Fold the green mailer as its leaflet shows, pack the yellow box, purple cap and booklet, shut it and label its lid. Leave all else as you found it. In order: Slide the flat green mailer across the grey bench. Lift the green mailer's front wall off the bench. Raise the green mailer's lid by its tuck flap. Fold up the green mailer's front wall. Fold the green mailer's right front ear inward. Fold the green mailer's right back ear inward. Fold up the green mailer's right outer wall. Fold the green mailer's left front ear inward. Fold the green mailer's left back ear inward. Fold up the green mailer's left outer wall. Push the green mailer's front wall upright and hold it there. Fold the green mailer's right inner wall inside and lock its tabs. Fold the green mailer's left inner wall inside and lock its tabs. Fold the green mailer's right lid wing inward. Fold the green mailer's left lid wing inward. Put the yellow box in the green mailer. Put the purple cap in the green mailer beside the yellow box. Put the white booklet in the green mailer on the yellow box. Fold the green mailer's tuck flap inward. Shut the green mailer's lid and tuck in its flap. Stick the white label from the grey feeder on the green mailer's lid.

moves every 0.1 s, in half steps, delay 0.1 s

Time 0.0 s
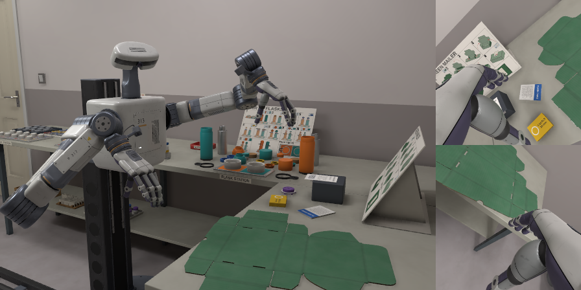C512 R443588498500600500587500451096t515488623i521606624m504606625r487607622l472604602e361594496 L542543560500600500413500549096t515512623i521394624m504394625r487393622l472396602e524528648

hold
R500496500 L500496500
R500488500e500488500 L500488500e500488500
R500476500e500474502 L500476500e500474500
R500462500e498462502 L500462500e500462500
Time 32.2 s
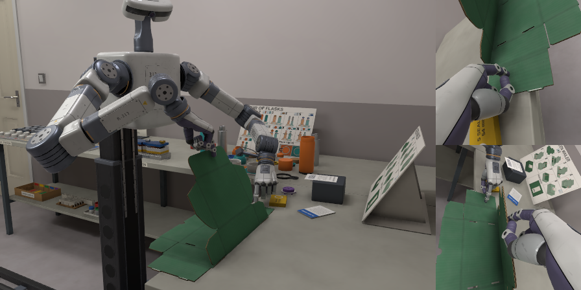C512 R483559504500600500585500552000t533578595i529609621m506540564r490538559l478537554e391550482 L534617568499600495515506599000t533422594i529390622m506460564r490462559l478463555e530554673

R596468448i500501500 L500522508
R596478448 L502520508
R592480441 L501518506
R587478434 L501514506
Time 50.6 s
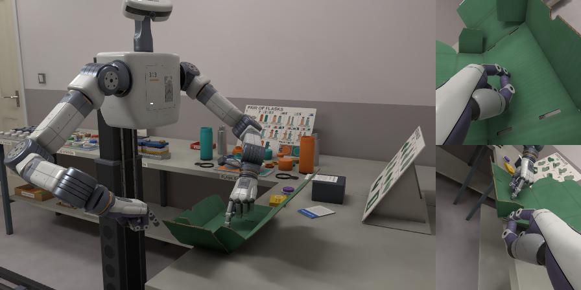C512 R446600467517598513574478564000t533578595i529611621m506540564r490538559l478537554e366562500 L511617524499600497534503594000t533422594i529393623m506460564r490462559l478463555e526560628

R555426522482486520500 L498472498i500509503e514478489
R580452535483486518500 L498442498i500505501
R594472542486486513500 L495412507i499497499
R598484544490486510500 L491406526502498500500i499493498
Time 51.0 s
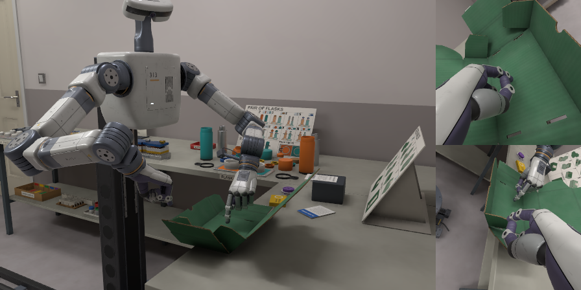C512 R458586472501600501569498573000t533578595i529610622m506540564r490538559l478537554e372554490 L511608524500600499535501594000t533422594i530402625m506460564r490462559l478463555e528557627

R599492547489488508500 L481422559500496500500i499490497
R597500548489488508500 L471446589500494500500i500492497
R587524550493490505500 L466462605502494502500
R576550552495494503500 L464470607502496502500i500497499
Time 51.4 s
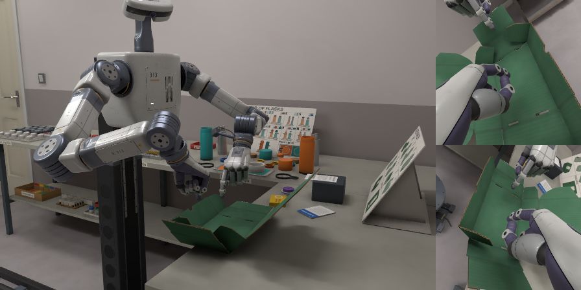C512 R478585481495600493561508579000t533578595i529610622m506540564r490538559l478537554e392557486 L506593538501600499532500595000t533422594i529392622m506460564r490462559l478463555e533553637

R558574547 L462486607502500500500
R543582540 L462502604504504499500
R526582529500500500500 L464514593506506499500
R514578518 L469518578506508501500
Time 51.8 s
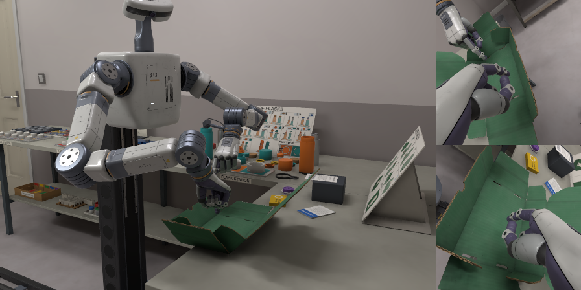C512 R490601491494599492560511579000t533578595i529610622m506540564r490538559l478537554e403563491 L498591560501600501532499595000t533422594i529390621m506460564r490462559l478463555e535552656

R505570505 L478514555
R500562498 L488510533502504500500
R497546495 L493506514
R497532495
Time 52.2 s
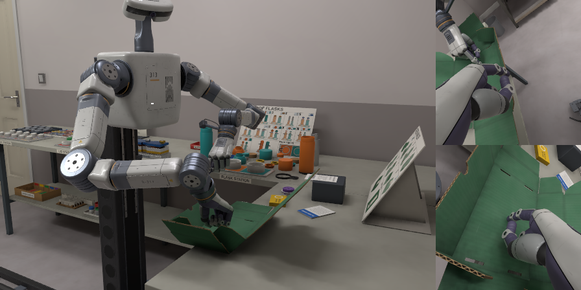C512 R491614492493599492560511579000t533578595i529610621m506540564r490538559l478537554e405568495 L494593570502600503535497593000t533422594i529390621m506460564r490462559l478463555e533552667

R495524497 L500500500
R496526499i498498501
hold
hold
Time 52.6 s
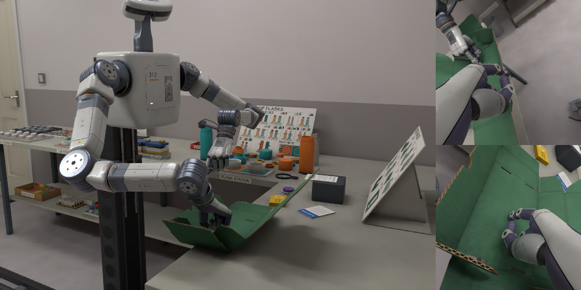C512 R490616491496600494560507580000t533578595i530613620m506540564r490538559l478537554e404568496 L494593571502600503536497593000t533422594i529390621m506460564r490462559l478463555e533552667

Ri498496501
Ri498494502
hold
hold
L504502497
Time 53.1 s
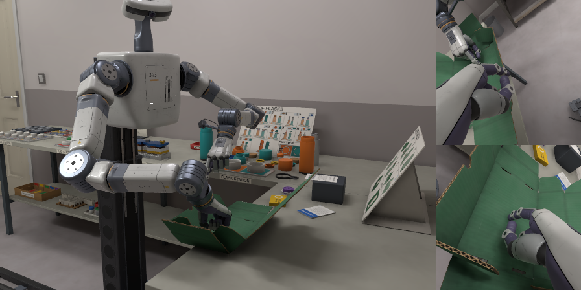C512 R490616491496600495560506580000t533578595i530613620m506540564r490538559l478537554e404568496 L494593571502600503536497593000t533422594i529390621m506460564r490462559l478463555e533552667

Ri498493503 L505502495
hold
Ri497492503 L504502497
Ri497491503
hold
Ri497491503 L504506499
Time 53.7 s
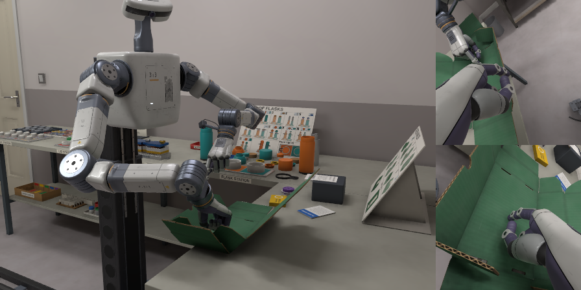C512 R490616491497600495560506580000t533578595i529612620m506540564r490538559l478537554e404568496 L494594570502600503536497593000t533422594i529390621m506460564r490462559l478463555e533552667

L504514499
Ri497491504 L506532501
L507550503502500500500
Ri497490504 L513564504502502500500
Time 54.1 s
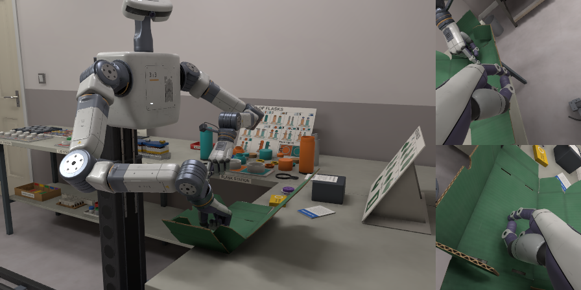C512 R490616491497600495560506580000t533578595i529612620m506540564r490538559l478537554e404569496 L495598571502600503536496593000t533422594i529390621m506460564r490462559l478463555e532553668

Ri497489504 L519570504502502500500e492508510
L533554504502502500500
L552516496
L562484484
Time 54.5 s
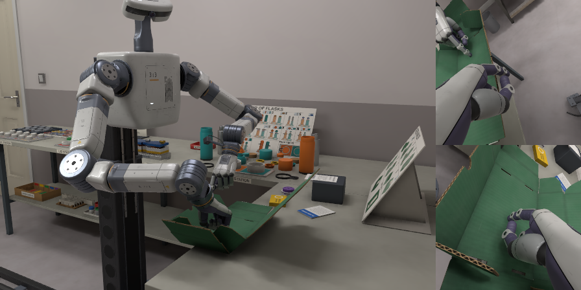C512 R491616491497600495560506580000t533578595i529611621m506540564r490538559l478537554e404569496 L499610572502600505537495593000t533422594i529390621m506460564r490462559l478463555e531554670

Ri497489504 L559470470
L547470458
L532472445i499500500
Ri498490503 L513478434
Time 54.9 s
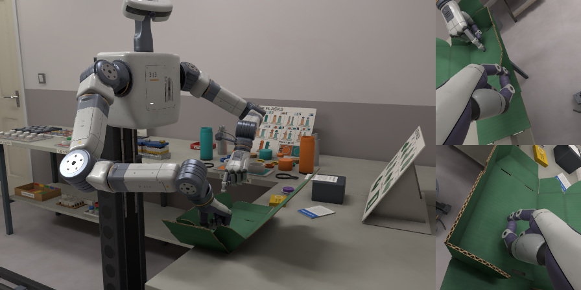C512 R491616491497600495560506580000t533578595i529611621m506540564r490538559l478537554e404569496 L510604566502600505537495593000t533422594i529391622m506460564r490462559l478463555e534550666

L493486432i499499499
L473494438
Ri497489503 L458506445i500497498
R498522498491500506500i497488503 L451516459
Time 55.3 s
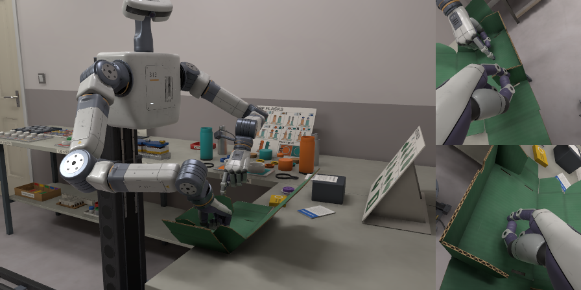C512 R491616491497600495560506580000t533578595i529611621m506540564r490538559l478537554e404569496 L507601553502600505537495593000t533422594i528393622m506460564r490462559l478463555e535552653

L452524473i500497499
R497522496i497488503 L462522483i500499500
Ri497488504 L476518491i500499500
Ri497487504 Li501499500
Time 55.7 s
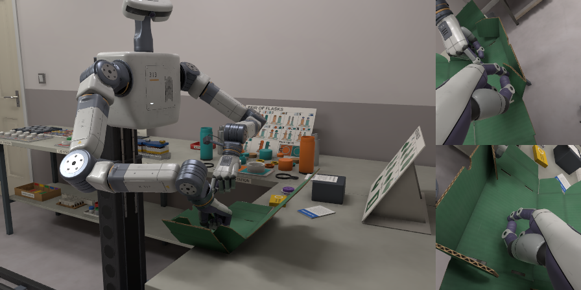C512 R491616492497600495560505580000t533578595i529611620m506540564r490538559l478537554e404569496 L498605548502600505537495593000t533422594i528391621m506460564r490462559l478463555e532556646

L506500501i501498500
L525488505
L543480512i501499500
L556472524
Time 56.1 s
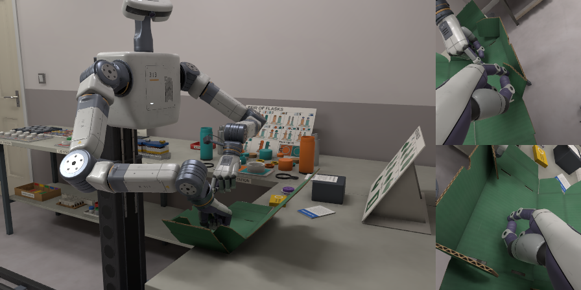C512 R491616492497600496560505580000t533578595i529611621m506540564r490538559l478537554e404569496 L500604549502600504537495593000t533422594i528389621m506460564r490462559l478463555e532556646

Ri497486505 L563466538
L573464536502492500500i500501500
L586470520504482499500
Ri497486504 L596480499506476501500e516470509
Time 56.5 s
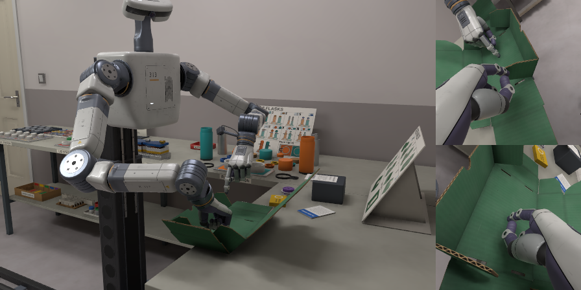C512 R491615492497600495560505580000t533578595i529610622m506540564r490538559l478537554e404569496 L514596556502600505533495594000t533422594i529389621m506460564r490462559l478463555e536550655

L599490486506474501500e513476495
L602500478504474499500e509484486
L600508470502478500500
L597516466500482498500
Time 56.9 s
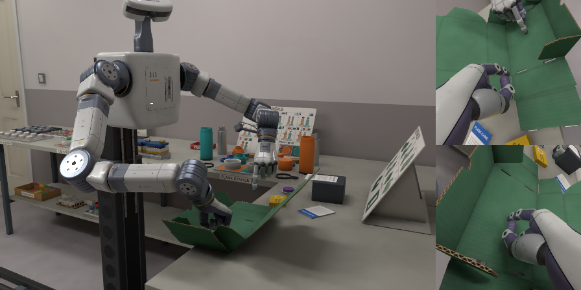C512 R491616492497600496560505580000t533578595i529610622m506540564r490538559l478537554e404569496 L534595554501600508515491598000t533422594i529390621m506460564r490462559l478463555e539545655

L595520465500482498500
L578534470500484500500
L549554480500490500500
L509564496
